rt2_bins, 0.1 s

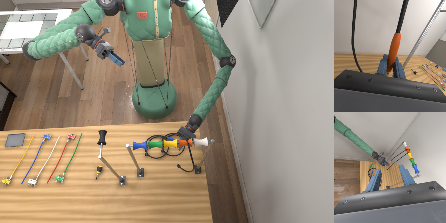R 641 -201 683, 57 68 -46, 73 -17 66, 50. L 975 33 259, 71 -70 1, -69 -71 15, 17. Camera 1375 -113 1463, -47 9 -88, 19 98 0

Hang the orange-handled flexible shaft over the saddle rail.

0 128 128 128 128 128 128 140 136 128 119 133 124 129 254
